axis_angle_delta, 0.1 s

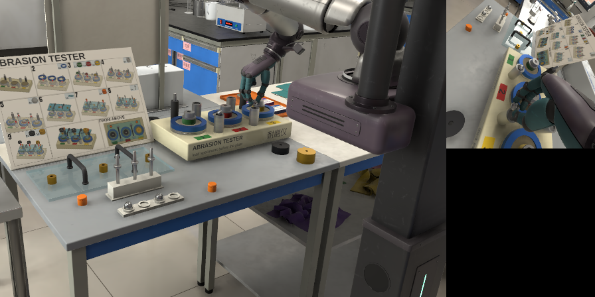R 527 -81 143, -1 0 -100, 22 98 0, 8, tips 15 36 124, 24 62 126, 6 55 123, -10 43 56, -22 41 51. Base. Camera -577 876 584, 73 -56 -39, -59 -81 6

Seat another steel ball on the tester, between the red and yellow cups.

position: 0.3 -0.7 -1.5; rotation: -0.08 -0.22 -0.97 2.3; gripper: 0.0; thumb: 0.3 1.2 -0.3; index: -0.2 -1.2 -0.4; middle: 0.0 -0.1 -0.1; ring: 0.0 0.0 0.0; little: 0.1 -0.1 0.1
base: 0.0 0.0 0.0
